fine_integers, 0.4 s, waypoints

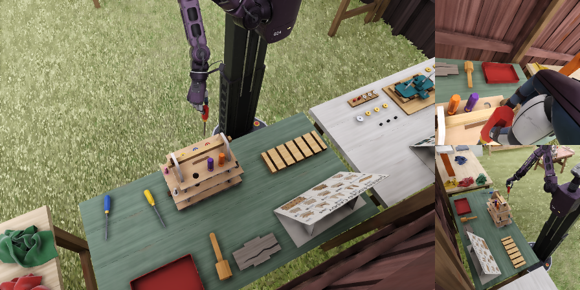R 274 -483 477, 16 13 -98, 64 -77 1, 12, tips 13 20 105, 13 53 106, 6 38 53, -8 36 47, -18 35 43. Base. Camera 822 -780 1300, -42 27 -87, 53 85 1
27355,-48326,47674,-28831,-10357,-3022,1244,1301,2036,10459,1273,5283,10563,588,3797,5289,-807,3588,4722,-1838,3492,4271,0,0,0

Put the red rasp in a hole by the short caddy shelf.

28356,-48481,43612,-28857,-10247,-3044,0,1429,3346,10155,1464,4080,10223,585,3784,5343,-813,3601,4710,-1821,3492,4263,7,18,0
